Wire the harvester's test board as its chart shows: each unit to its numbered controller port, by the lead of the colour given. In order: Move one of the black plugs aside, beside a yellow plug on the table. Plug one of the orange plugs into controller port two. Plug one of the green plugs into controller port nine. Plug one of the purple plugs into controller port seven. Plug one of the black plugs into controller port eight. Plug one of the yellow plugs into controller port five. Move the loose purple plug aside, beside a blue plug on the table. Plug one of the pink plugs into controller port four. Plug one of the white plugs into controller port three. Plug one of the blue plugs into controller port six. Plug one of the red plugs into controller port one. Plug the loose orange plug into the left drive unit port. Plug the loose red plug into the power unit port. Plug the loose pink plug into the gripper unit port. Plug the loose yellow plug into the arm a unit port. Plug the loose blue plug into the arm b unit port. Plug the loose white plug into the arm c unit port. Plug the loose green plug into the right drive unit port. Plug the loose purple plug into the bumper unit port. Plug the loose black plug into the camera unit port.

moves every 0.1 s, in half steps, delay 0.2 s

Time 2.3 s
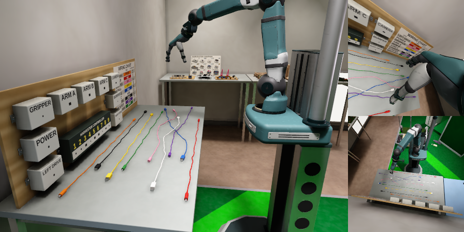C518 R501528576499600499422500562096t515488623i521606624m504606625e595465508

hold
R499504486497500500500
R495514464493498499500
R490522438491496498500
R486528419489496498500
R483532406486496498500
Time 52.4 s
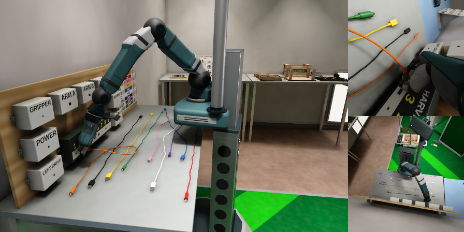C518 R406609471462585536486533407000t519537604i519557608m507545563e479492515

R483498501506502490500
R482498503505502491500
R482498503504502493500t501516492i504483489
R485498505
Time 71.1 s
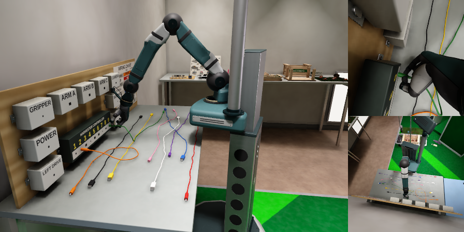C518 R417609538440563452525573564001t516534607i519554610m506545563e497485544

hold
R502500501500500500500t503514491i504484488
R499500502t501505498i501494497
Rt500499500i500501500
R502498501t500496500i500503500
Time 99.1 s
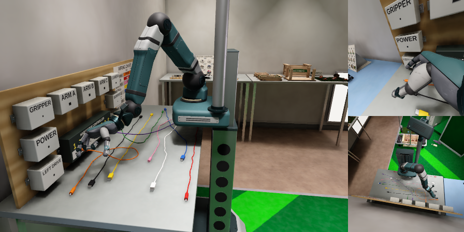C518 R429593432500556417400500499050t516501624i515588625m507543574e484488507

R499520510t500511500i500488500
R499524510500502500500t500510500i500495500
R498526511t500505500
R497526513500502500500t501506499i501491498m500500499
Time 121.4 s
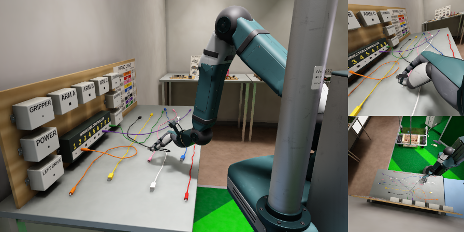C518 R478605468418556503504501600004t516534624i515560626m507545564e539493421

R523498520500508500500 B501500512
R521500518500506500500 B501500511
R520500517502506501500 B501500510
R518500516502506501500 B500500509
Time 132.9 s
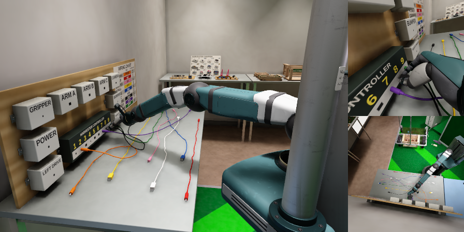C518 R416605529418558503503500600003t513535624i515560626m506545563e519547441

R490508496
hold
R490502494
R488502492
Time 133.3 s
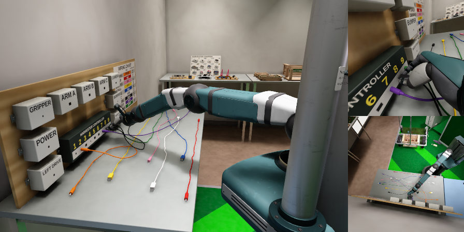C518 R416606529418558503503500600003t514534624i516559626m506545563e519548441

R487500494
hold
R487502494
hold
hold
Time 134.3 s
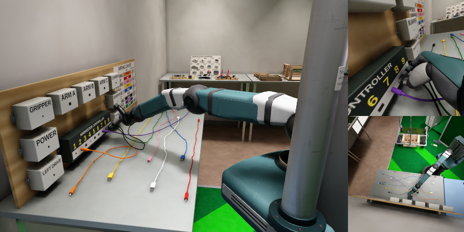C518 R415605529418557503503500600003t514534624i516559626m506545563e519549441

Rt500497500i500503500
Rt500495500i499505500
R499500502i499505499m500498504
Rm500499504
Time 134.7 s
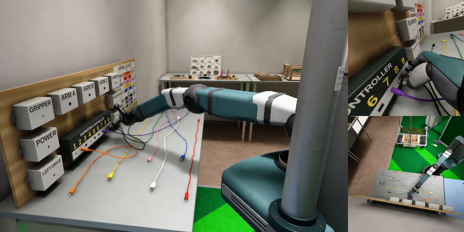C518 R415605529418557503503500600006t514532625i515561626m506545563e519548441

R498500499t501499500i500504500m500500506
R500500497500500503500t501500500i500503500m500500503
R513504498501504508500m500498505
R527508497501506514500m500498504
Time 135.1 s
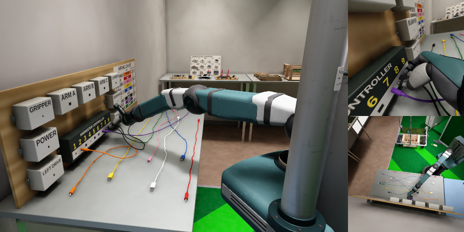C518 R415605530418557503503500600012t514528625i515566625m506544567e519549441

R534510495501508520500i500498500m500499504
R532508493501508520500
R520506496m500501502
R506502500499502504500
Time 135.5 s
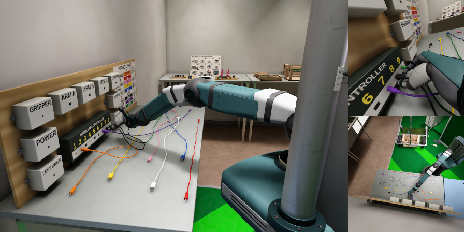C518 R420606529413549507507500600011t515528625i515567625m506542572e520542442

Ri500499500
R500500500500500500500t500506500i500495500
hold
Rt500506500i500495500
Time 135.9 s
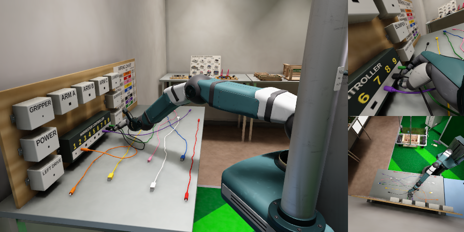C518 R422607529411544509510500600011t515528625i515565625m506543574e520540442

Rt500506500i501495500
Rt500505500i501495500
Rt500505500i501495500
Rt500501499i500495500
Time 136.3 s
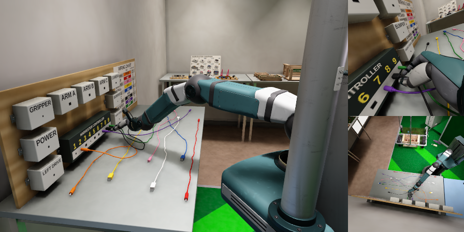C518 R422607529411545509510500600000t515536625i516559626m506543574e520540442

Ri500495500
Rt500506499i500496499
Rt501511498i501493497m500500498
Rm500500497
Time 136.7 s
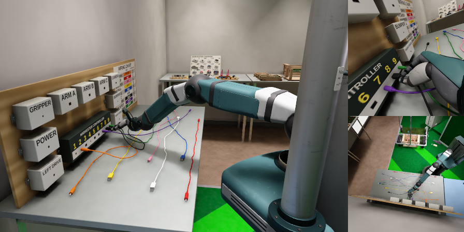C518 R422607529411545509510500600000t515537625i516555626m506543574e520540442

R497500500t501511497i501492497m500500497
R494500500m500500497
R491500498m500500497
R489500498500498500500t502511496i502489496m500500497
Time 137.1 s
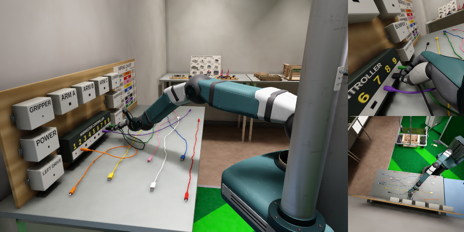C518 R422607529411545509510500600000t515540625i516556626m506543571e520541442

R484500494t502512496i502488496m500500497
R481500491500498500500t502513495i502486495m500500497
R481500489t503515494i503485494m500500497
R482502490500498500500t503516494i503483494m500500497
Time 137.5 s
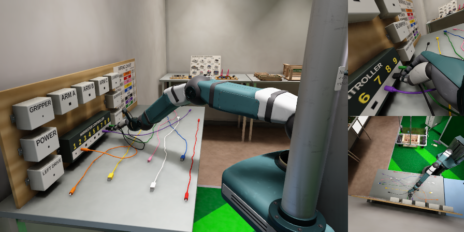C518 R421607529411545508509500600000t514541624i516556626m507544568e520541442

R483500496t503516494i503483493
R483496501m500501498
hold
R483498496
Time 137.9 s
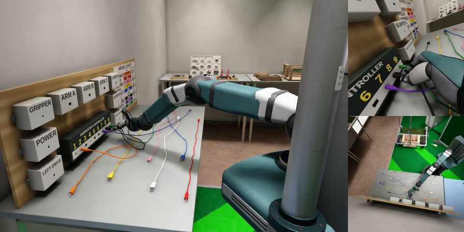C518 R421607528411545508509501600000t514541624i516556626m507544564e520541442

hold
hold
R493498499500500500500
R503498500
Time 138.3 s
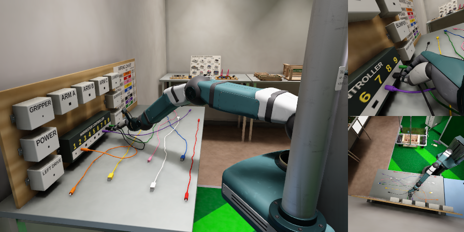C518 R421607528411545508509501600000t513541624i516554625m507545563e520542442

R503498500
R503498500500500500500
R503498500t502512496i502489496m500500499
R503498500t502508498i501493498
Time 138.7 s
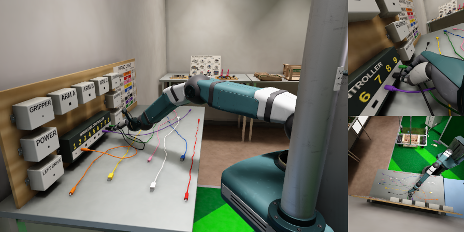C518 R421607528411545508509501600000t514541624i516554625m507545563e520541442

Rt502509497i502492497
Rt502512496i502490496
hold
Rt501507497i500495498m500500502
R500500500t501497499i499504500m500499507
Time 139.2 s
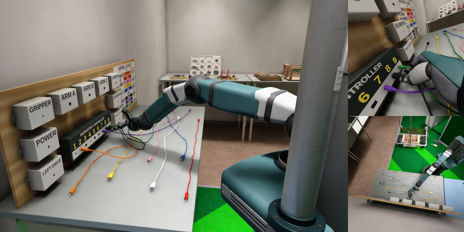C518 R422607528411545508509501600000t515540625i517554625m507545563e520540442

R498500499t501490500i499510500m500500507
R501498498t501489500i499511500m500499509
R507494498t500490500
R515492497500502500500t500495500i499503501
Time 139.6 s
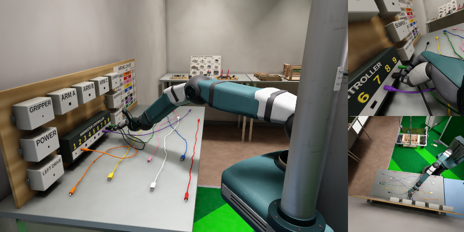C518 R422607529411545508509501600000t515537624i516557625m507544568e520541442

R530484496t500499500
R544474495500504500500t500495500i500505500
R558454492500504497500
R564440481500504494500
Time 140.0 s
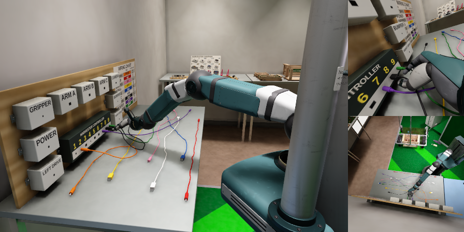C518 R425605528411545509511501599011t515528624i515565626m507543574e521535442

R555444452498500493500
R537462421498494493500
R520480401500490494500
R514492393500488497500
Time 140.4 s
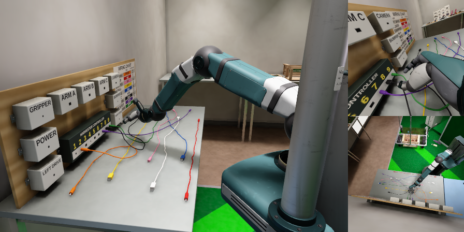C518 R438594523413547511513501599017t515524624i515569625m507543574e527516439

R509498389500488497500
R506500389500488497500
R505500388500486497500
R506500389500486497500
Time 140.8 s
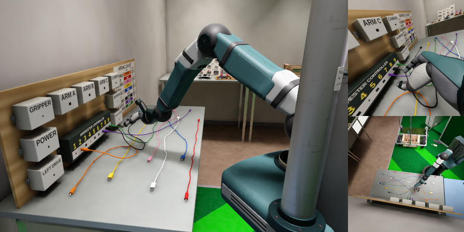C518 R442592502413550505506500600017t515524624i515570625m507543574e529502430

R505498388498486499500
R505498388498484499500
R505500388500484497500
R505500388500482497500
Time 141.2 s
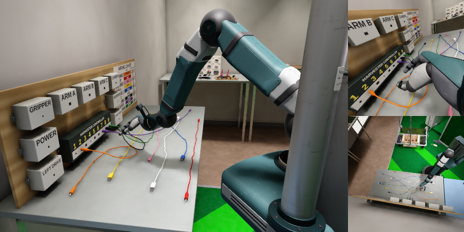C518 R445591476414551496495500600017t515524624i515570625m507543574e530492419

R506500386500482497500
R506500386500482497500
R506500386500482500500
R506500386500480500500
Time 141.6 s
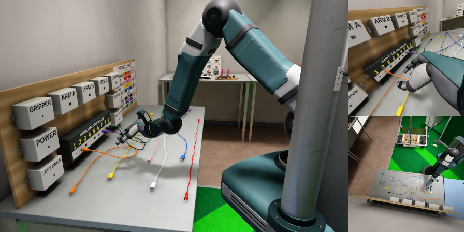C518 R447591455416553487485500599017t515524624i515570625m507543574e530488413

R506500386500480497500
R506500386500478497500
R508500387501478498500
R506498389501478498500
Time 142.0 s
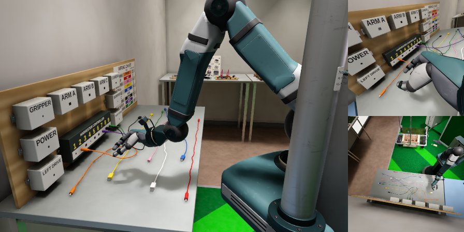C518 R449591432419553476471500596017t515524624i515570625m507543574e530484404

R506498389500476497500
R506500386500476497500
R508500387500476500500
R506500392500476500500
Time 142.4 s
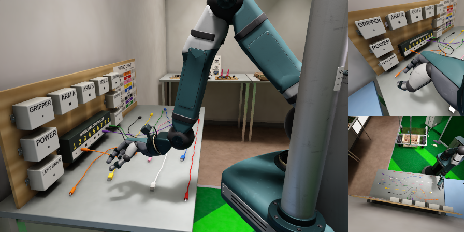C518 R451591406426555462454500589017t515524624i515570625m507543574e531481393

R505498409501480498500
R503498429500484497500
R503500457498490499500
R500500482
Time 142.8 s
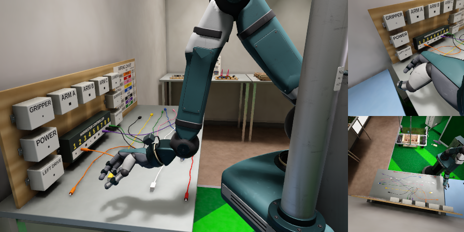C518 R453591388432556452442500582017t515524624i515570625m507543574e531480387

hold
hold
hold
hold
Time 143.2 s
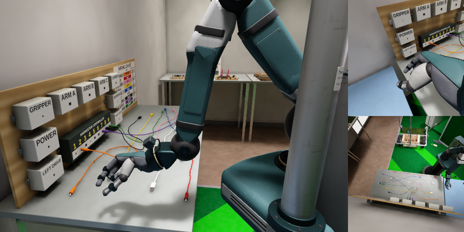C518 R453591382435556449439500579017t515524624i515570625m507543574e531480385

B500500498
B500500492
B500500483
B500500474
R502500501 B500500465
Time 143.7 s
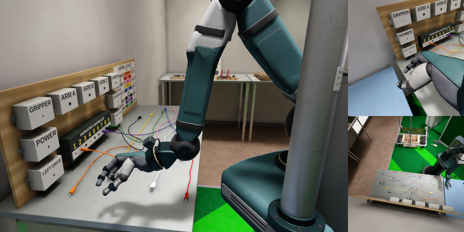C518 R453591383434556450440500580017t515524624i515570625m507543574e531480386

R502500501 B500500457
B500500449
R500500503 B500500442
B500500436
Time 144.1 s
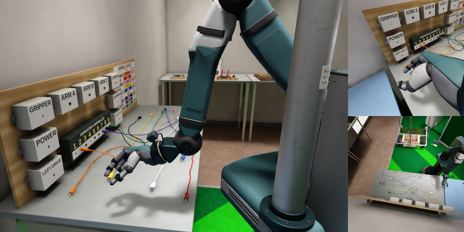C518 R456591396430556457448500585017t515524624i515570625m507543574e533480391

B500500431
B500500426
R502498501500500500500 B500500423
B500500420
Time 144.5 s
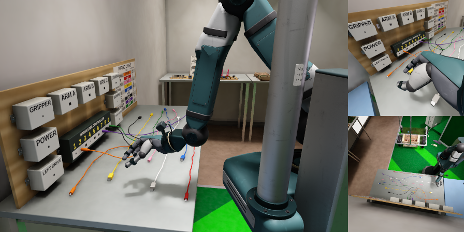C518 R463591420423556471465500594017t515524624i515570625m507543574e539480400

B500500418
B500500417
B500500417
B500500418
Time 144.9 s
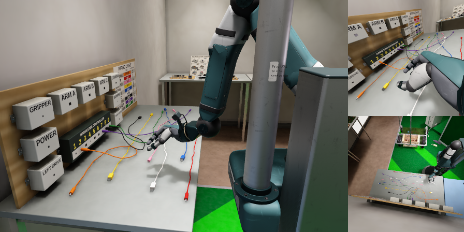C518 R479591448418556490488500599017t515524624i515570625m507543574e548479411

B500500421
B500500424
B500500428
R500500500 B500500433
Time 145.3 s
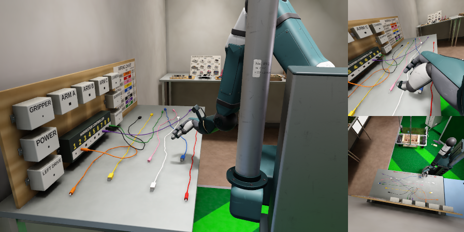C518 R502591471418556510513500599017t515524624i515570625m507543574e560479418

B500500439
B500500445
B500500452
R500500500 B500500460
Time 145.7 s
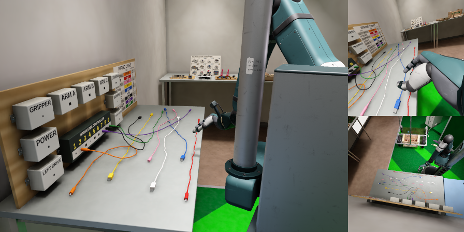C518 R525591486422556527532500595017t515524624i515570625m507543574e570479423

B500500469
R498500499 B500500478
B500500486
R498500499
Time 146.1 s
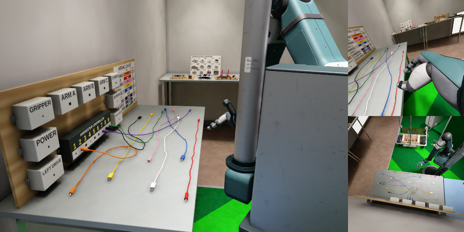C518 R540591493425556536544500590017t515524624i515570625m507543574e577480424

B502500503
B507500510
B512500516
B517500522
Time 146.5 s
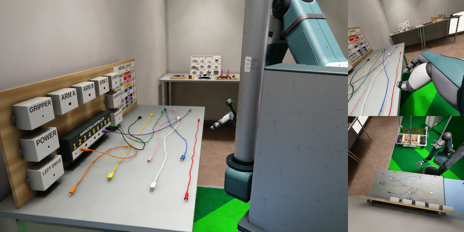C518 R543591494426556538546500589017t515524624i515570625m507543574e579480425

B522500528
B527501534
R500500500 B532501540
B536501544
